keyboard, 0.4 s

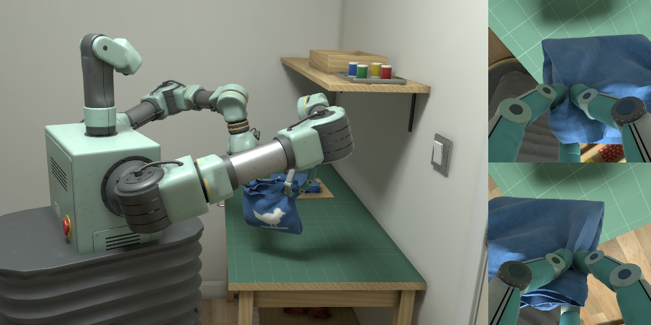R 145 438 1252, -16 97 16, 51 22 -83, 6, tips 0 -5 148, 4 8 148, -16 10 143. L 32 437 1315, 24 97 -5, 97 -24 2, 3, tips 0 8 148, 7 -5 149, -10 -6 149. Base. Camera 672, 1 28 96, 100 -3 0

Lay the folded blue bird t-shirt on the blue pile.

R> a18 r4 w10 e10 z7 L> a5 r4 w27 e10 z13
